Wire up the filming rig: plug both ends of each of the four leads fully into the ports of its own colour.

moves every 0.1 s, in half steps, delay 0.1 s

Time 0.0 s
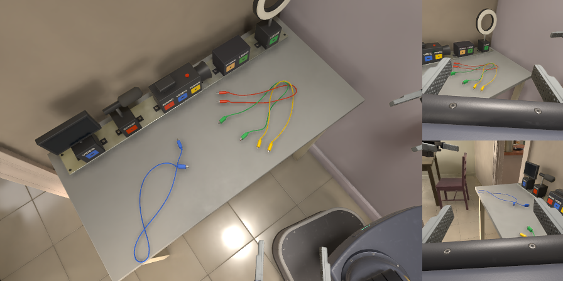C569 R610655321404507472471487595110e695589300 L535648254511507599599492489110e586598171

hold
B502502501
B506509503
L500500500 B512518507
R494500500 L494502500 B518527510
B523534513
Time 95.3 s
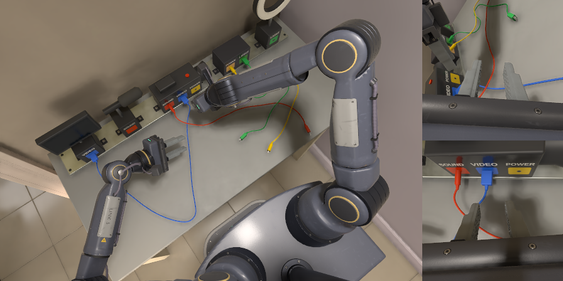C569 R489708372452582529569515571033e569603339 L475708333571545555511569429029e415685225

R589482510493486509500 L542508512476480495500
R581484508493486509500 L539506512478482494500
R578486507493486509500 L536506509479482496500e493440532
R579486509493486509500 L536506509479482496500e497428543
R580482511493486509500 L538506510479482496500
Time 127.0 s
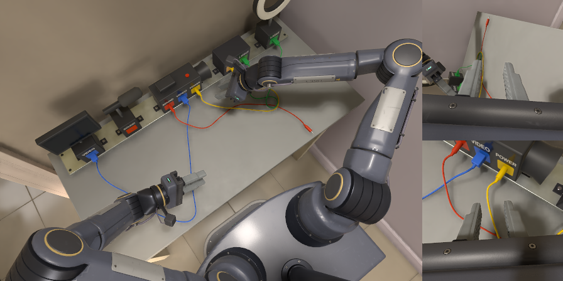C569 R501706376437576512519500598030e614644355 L487704302584532544486591460029e433613246

R538492482500460500500
R537492483500460500500
R536494482500460500500
R536494482500460500500
R538494482502460499500
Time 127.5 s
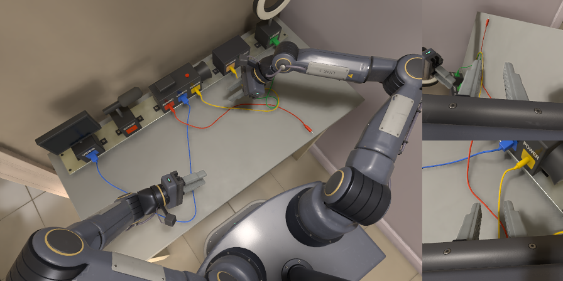C569 R510704373436576490486501599030e622656353 L487704302584532544486590460029e433613246

R539496484502460499500
R538498482500460500500
R538498482500462500500
R539498484500462500500e499526503
R541500483500462500500
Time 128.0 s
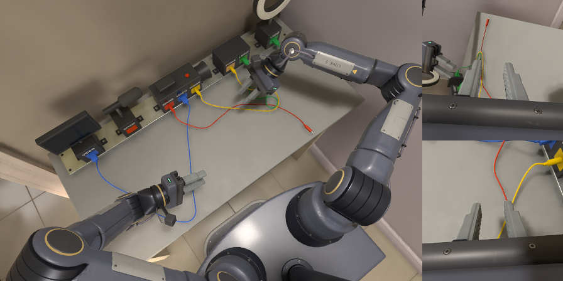C569 R520703368443576469452500588030e624662352 L487704302584532544486590460029e433613246

R541500483500460500500
R542500485500460500500
R540502486500460500500
R541502483500462500500
R542504485501462497500
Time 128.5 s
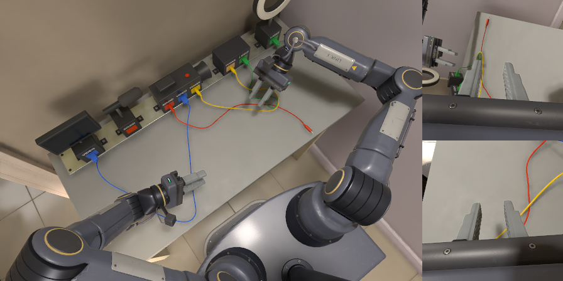C569 R532704364459576449422500562030e623665353 L487704302584532544486590460029e433613246

R543504486501462497500
R542504485500460500500
R542506485500462500500
R541506487500462500500e492486507
R541506487500460500500e490468506
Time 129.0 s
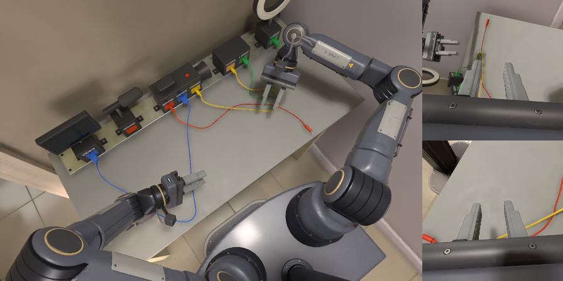C569 R543706361478576439406500534030e621664354 L487704302584532544486590460029e433613246

R542508489500462500500e490452503
R544510488502462499500e490450503
R544510488502462499500e488454503
R542510489500460500500e485450502
R542514489500462500500e482454501
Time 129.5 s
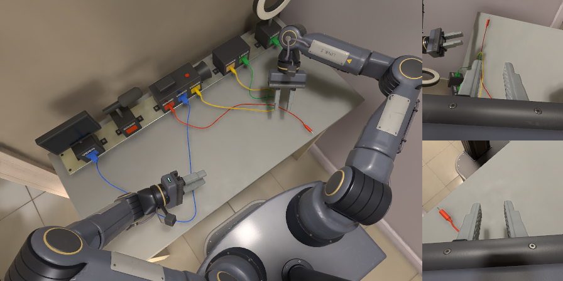C569 R555709358503576435400500495030e618652354 L487704302584532544486590460029e433613246

R543512491500462500500e483450498
R543514491500462500500e484466500
R543516491500462500500
R543516491500462500500
R543518491502462499500e495484499
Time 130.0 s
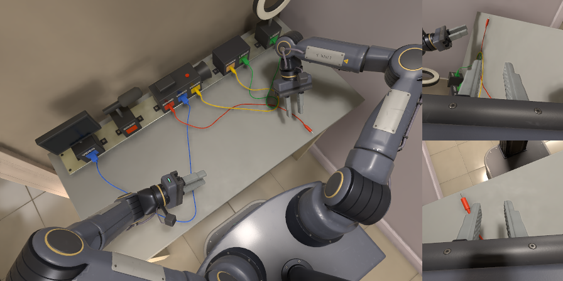C569 R567713356525576440408499461030e616645354 L487704302584532544486590460029e433613246

R543520491502462499500e494476497
R550530490500466500500
R556540488500472500500
R547538489500484500500
R529528490
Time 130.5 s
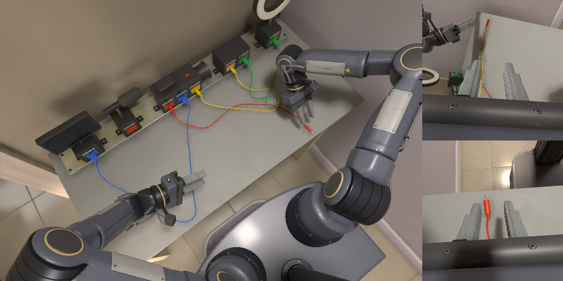C569 R579722354540576449422500437030e619643352 L487704302584532544486590460029e433613246

R513514495
hold
hold
hold
R501512497
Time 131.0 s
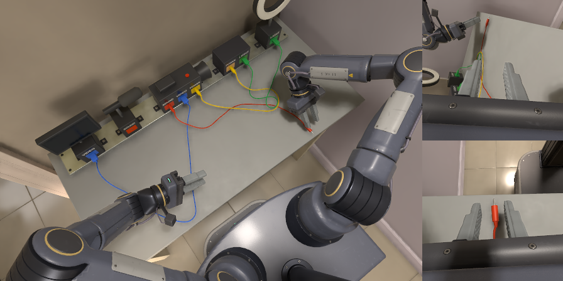C569 R581724354540576449422500437030e620644352 L487704302584532544486590460029e433613246

R501526497
R500538496502498499500
R500538496
R500534496
R499526498501500502500
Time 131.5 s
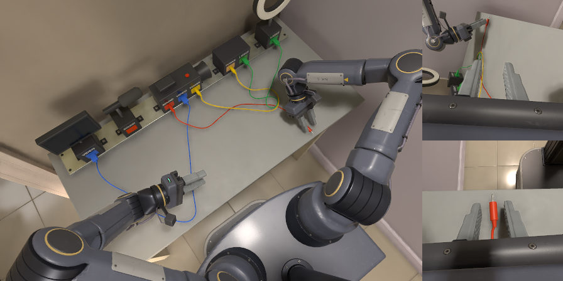C569 R581733353541576450423500437030e619650354 L487704302584532544486590460029e433613246

R499514498
hold
R501500497502500499470
hold
hold
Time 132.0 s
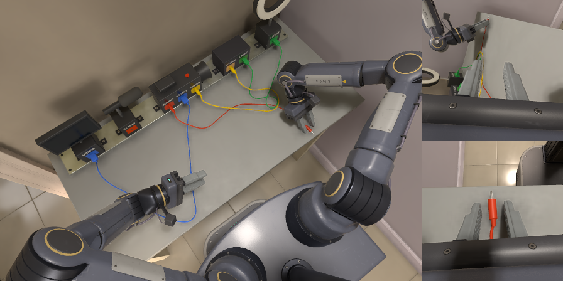C569 R581734353541576450423501437028e619651354 L487704302584532544486590460029e433613246

hold
R504500500500500500500
hold
hold
hold
R502482499 L487500489
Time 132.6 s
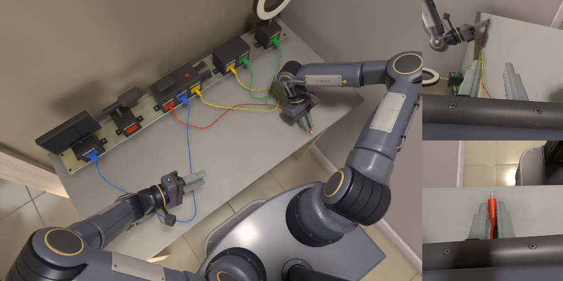C569 R581734353541576450423500437010e619651354 L487704302584532544486590460029e433613246

R499458498 L471500478
R484434500500508500500e500466493 L457498467
R465424504500516500500e495470496 L450498462
R442446508500526500500e477486509 L457498467
R423476511500534500500 L471500478
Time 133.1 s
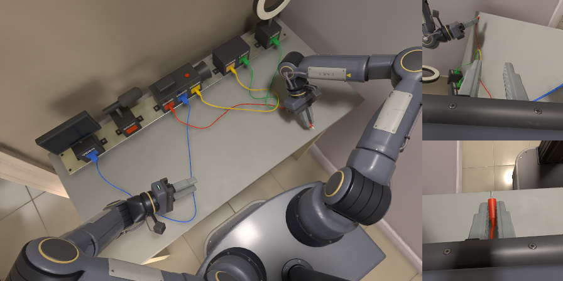C569 R576721354537577448418501443010e617644353 L478704296584532544486590460029e432612241

R413492514500538500500 L487500489
R415494513500540500500
R415496513501540502500 L501498497
R413496514501540502500
R415494513500538500500
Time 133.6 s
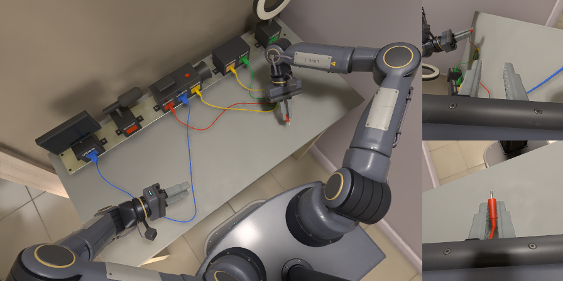C569 R551719358514577437402501479010e607648359 L475704294584532544486590460029e432612240

R418494511500538500500
R417496509501540502500
R419496508501540502500
R419496508501540502500
R422496506501538502500
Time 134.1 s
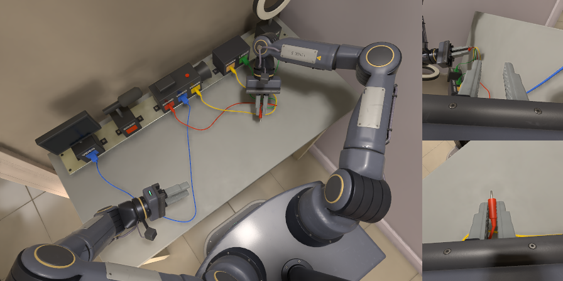C569 R529718361491577436401501515010e599651361 L475704294584532544486590460029e432612240

R424496505500538500500
R425496502500538500500
R427498501501538502500
R428496500501540502500
R432496498501540502500
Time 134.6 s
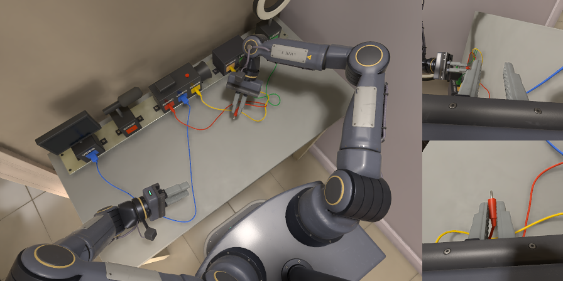C569 R508717363469577444413501549010e595651363 L475704294584532544486590460029e432612240

R429496498500540500500
R430498499500540500500
R433498497501538502500
R434496495501540502500
R437496495500538500500
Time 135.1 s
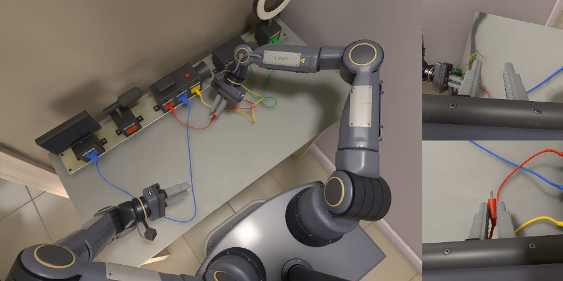C569 R490717362451577458436501577010e590649363 L475704294584532544486590460029e432612240

R437498495500538500500
R436498494503540501500
R439498491503540501500
R441496490500540500500
R443498489500540500500e439444483
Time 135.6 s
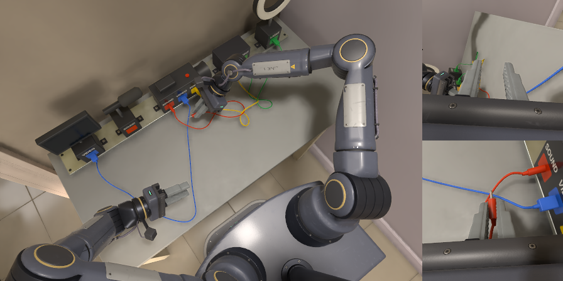C569 R474717361441577477464500593010e579641362 L475704294584532544486591460029e432612240

R445498488500538500500e428438475
R445498488500538500500
R447500485500540500500
R448500482502540499500
R452498482502538499500
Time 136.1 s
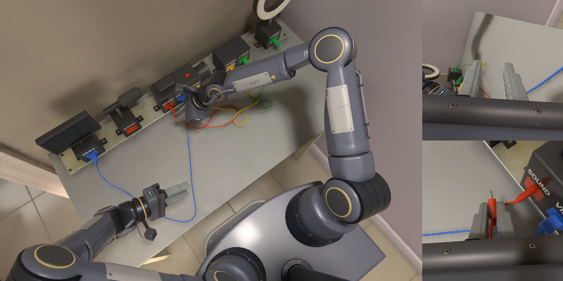C569 R459717357436577499499501600010e556623351 L475704294584532544486591460029e432612240

R453498479500540500500
R456500480500540500500
R456498477500540500500
R457500474502540499500
R459500473503540501500
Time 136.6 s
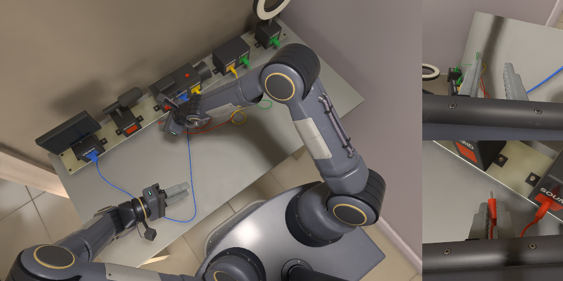C569 R445717351441577523537501593010e526611320 L475704293584532544486591460029e432612240

R462500471503540501500
R464500470502540499500e433524374
R464500466500540500500e447532394
R463500468500542500500e457536411
R463502468500542500500e464540435
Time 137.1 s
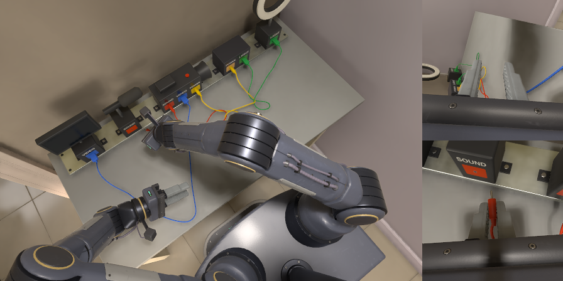C569 R434718343453577543568500574010e509617289 L475704293584532544486591460029e432612240

R464514482500536500500e469546474
R460524495501528502500e470552501
R470528513501516502500e478546522
R482522517e485534530
R494510513498502501500
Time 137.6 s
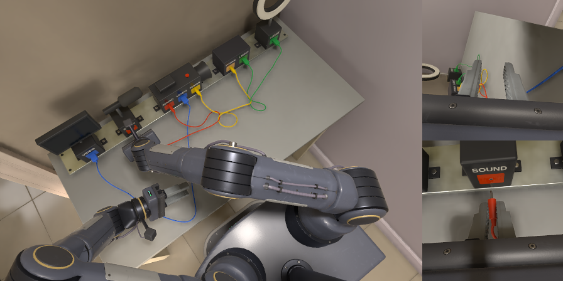C569 R426723343463577553582500558010e503627289 L475704294584532544486591460029e432612240

R499502503
hold
hold
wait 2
R504498500 L505500501
R505498501
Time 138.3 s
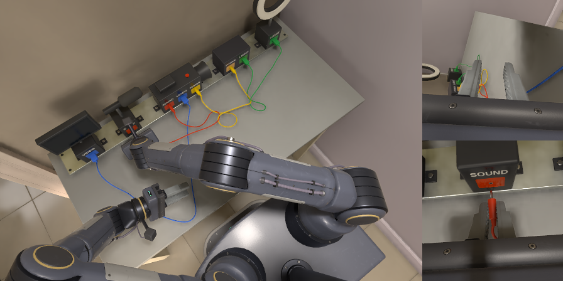C569 R426724344463577552582501557010e503628290 L475704294584532544486591460029e432612240

L505498501
hold
hold
hold
R498496504502500499500
R494494506
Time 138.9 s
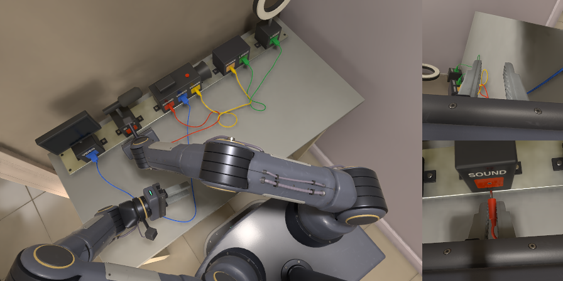C569 R426724344463577552582500557010e503628290 L475704294584532544486591460029e432612240

R493494509e500506521
R495496507e500506523
R497496511e499506519
R496496509e498508513
R494498510e498510513
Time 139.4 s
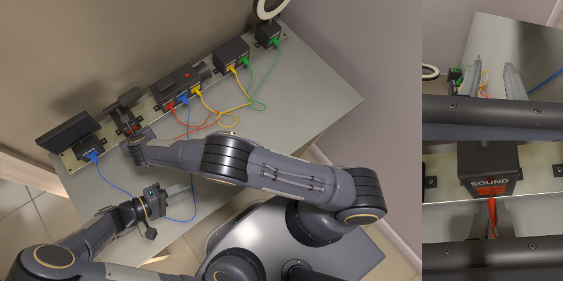C569 R424723346464577552582500558010e503629294 L475704294584532544486591460029e432612240

R494496513e497510511
Re497508506
hold
hold
hold
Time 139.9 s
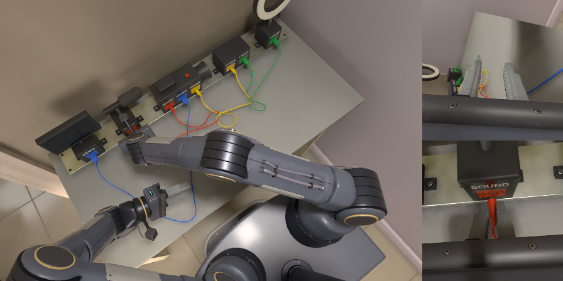C569 R423723347464578552582499557010e503630295 L475704294584532544486591460029e432612240

R494496513
R490498518
R490498518
R489498520
R486498524
R486498527
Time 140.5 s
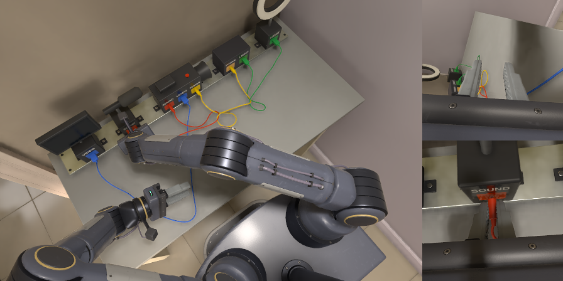C569 R422723348465578551582499557010e503631298 L475704293584532544486591460029e432612240

R485498525
hold
hold
R489496520
R494496513
R502496503
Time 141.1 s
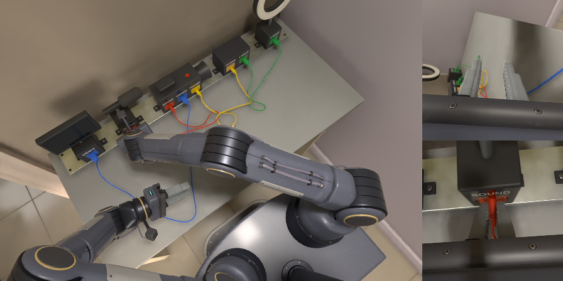C569 R422723349465578551582499557010e503632298 L475704294584532544486591460029e432612240

R505496497
R505496497504502502500
hold
hold
hold
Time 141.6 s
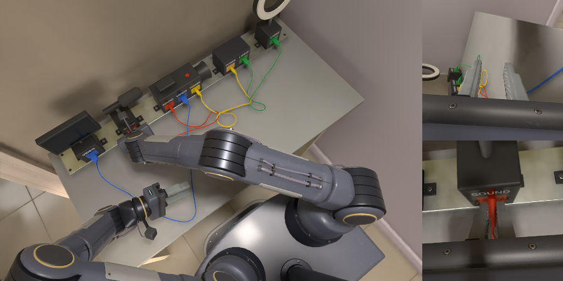C569 R422724349464577553582500557010e503631296 L475704294584532544486591460029e432612240

R505496497501500502519
hold
hold
hold
hold
hold
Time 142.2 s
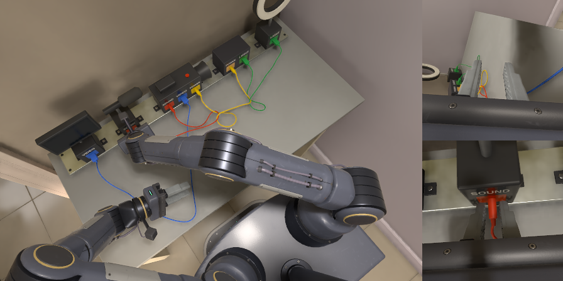C569 R422723348463576553582500557029e503631295 L475704294584532544486591460029e432612240

hold
hold
hold
R508480493
R514462485500498500500
R527452482501490502500
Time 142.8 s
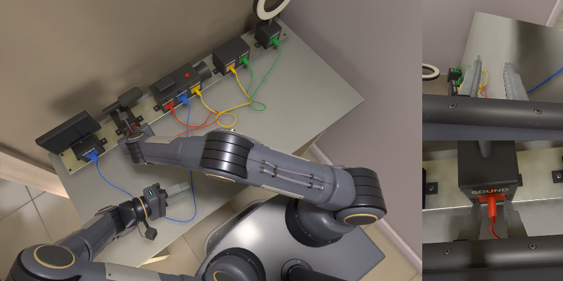C569 R423720347463576553582500558029e504627294 L475704294584532544486591460029e432612240

R539454487502480503500
R545468497503470505500
R548486502503464505500
R555496498503462505500
R561496490501460506500
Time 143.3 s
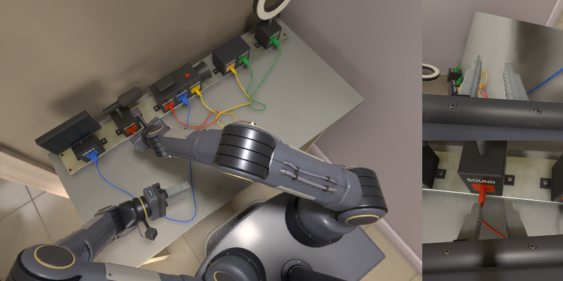C569 R436713345445573540560501580029e512614290 L475704294584532544486591460029e432612240

R568496478501460506500e501490439
R572494472504462507500e500496449
R575494465504462507500e502494464
R581494460502462508500
R589496450502462508500
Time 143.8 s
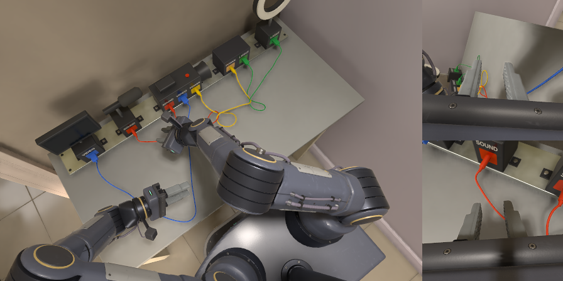C569 R457712336430568520529502596029e513611278 L475704294584532544486591460029e432612240

R590496445504462507500
R588496441503464505500e511488507
R577496446500468504500e509490511
R560498456500476504500
R541498471499484503500
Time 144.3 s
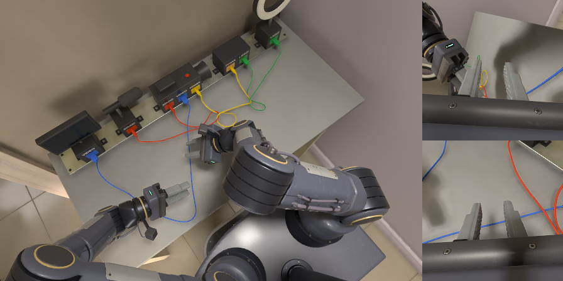C569 R476711323423564502502500600029e515608279 L475704294584532544486591460029e432612240

R521500485
hold
hold
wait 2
R502498499
R510498506
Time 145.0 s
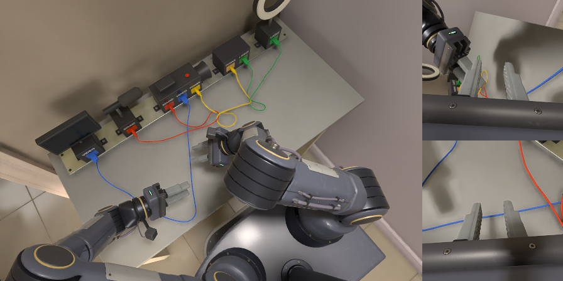C569 R478711322423564500500500600029e516607280 L475704294584532544486591460029e432612240

R526498517
R550498533e499504542
R572498548e500508563
R585500559e505510580
R593500564e512510595
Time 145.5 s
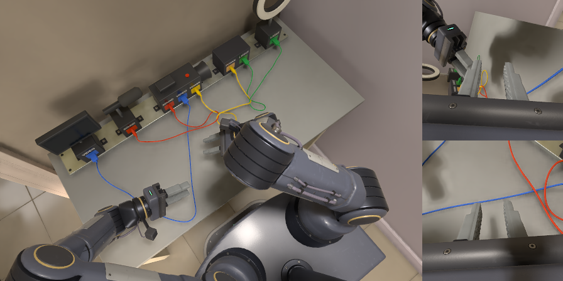C569 R494711334423564500500500600029e516608294 L475704294584532544486591460029e432612240

R593500564e519512596
R597498566e524516597
R592500562e529520589
R584500557e531518581 L502498499
R570500549e528518567
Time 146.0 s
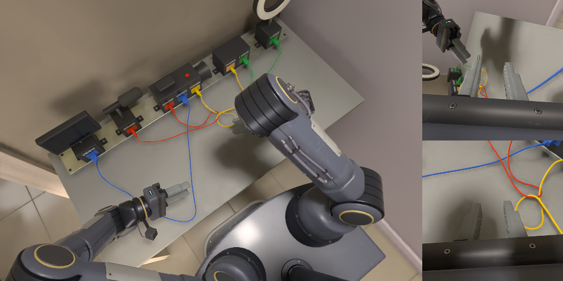C569 R516711349423564500500500600029e523612318 L475704294584532544486591460029e432612240

R548498534e521512543
R529498518
R513500506
R503500501
hold
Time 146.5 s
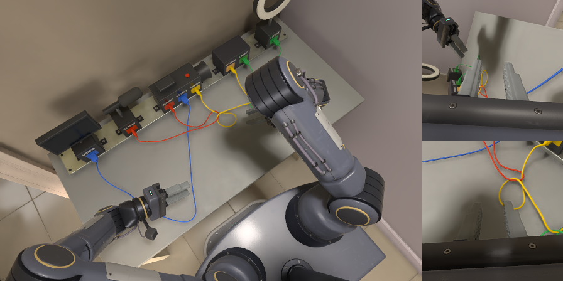C569 R523711354423564500500500600029e527614324 L475704294584532544486591460029e432612240

hold
hold
hold
hold
hold
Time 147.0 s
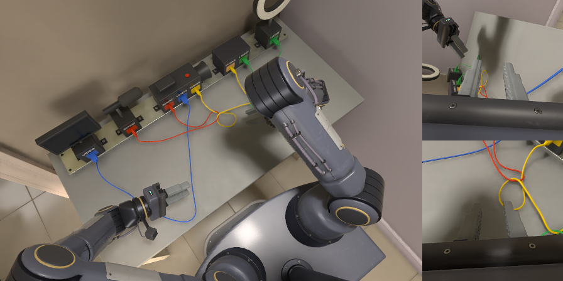C569 R523711354423564500500500600029e526614324 L475704294584532544486591460029e432612240

hold
hold
hold
hold
hold
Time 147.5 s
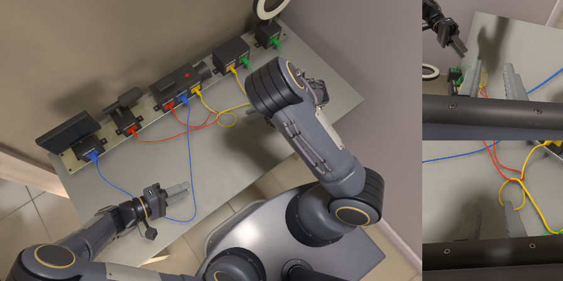C569 R523711354423564500500500600029e526614324 L475704294584532544486591460029e432612240

done
